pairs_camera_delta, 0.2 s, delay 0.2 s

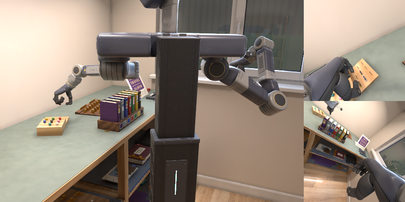R 430 -107 1488, -4 91 40, -72 -31 62, 50, tips 15 14 124, 21 79 125, 4 79 125, -13 80 122, -27 82 109. L -505 27 1623, -2 96 27, 100 3 -5, 14, tips 17 -26 106, 17 -68 108, 6 -43 74, -10 -40 66, -21 -39 59. Base. Camera 590, 2 -96 -28

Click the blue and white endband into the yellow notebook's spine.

R: position x=+0 y=+0 z=+0 rotation rx=-0.1 ry=+0.0 rz=+0.0 grip=+1 thumb thumb_x=+0 thumb_y=+0 thumb_z=+0 index index_x=+0 index_y=+1 index_z=+0 middle middle_x=+0 middle_y=+0 middle_z=+0 ring ring_x=+0 ring_y=+0 ring_z=+0 little little_x=+0 little_y=+0 little_z=+0 | L: position x=-12 y=+65 z=+16 rotation rx=+0.1 ry=-9.8 rz=-2.4 grip=+1 thumb thumb_x=+0 thumb_y=+0 thumb_z=+0 index index_x=+0 index_y=+1 index_z=+0 middle middle_x=+0 middle_y=+0 middle_z=+0 ring ring_x=+0 ring_y=+0 ring_z=+0 little little_x=+0 little_y=+0 little_z=+0 | base forward=+0 left=+0 turn_left=+0.0
